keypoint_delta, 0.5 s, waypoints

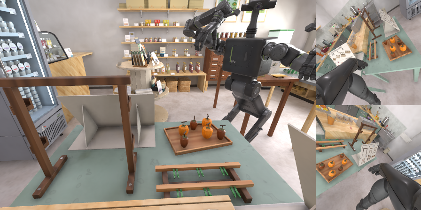R 285 60 895, 0 100 0, -88 0 -47, 96, tips 15 -12 123, 21 106 124, 4 106 125, -13 107 122, -28 104 102. L 599 138 568, 0 100 0, 88 0 47, 96, tips 15 12 123, 21 -106 124, 4 -106 125, -13 -107 122, -28 -104 102. Base. Camera 491, 0 43 90, 100 1 0

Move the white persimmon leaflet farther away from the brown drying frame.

R501500499 L500500499 B622390663
